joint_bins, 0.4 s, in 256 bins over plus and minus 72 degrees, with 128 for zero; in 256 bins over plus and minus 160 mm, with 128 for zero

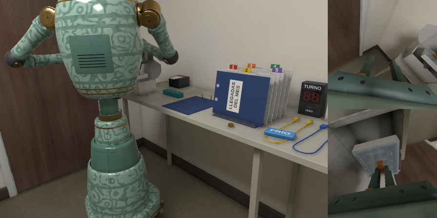R joints 40 20 -46 95 68 -98 35, 510 -73 146, 32 29 -90, -67 75 0, 13. L joints -3 56 -24 126 25 -47 -115, 438 265 163, 78 -24 -58, -18 -97 17, 45. Torso joints 420. Base. Camera -1213 -379 437, 95 7 -32, 6 -100 -5

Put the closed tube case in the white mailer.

124 127 127 121 120 139 120 0 128 128 128 128 128 128 128 104 128 128 128 128
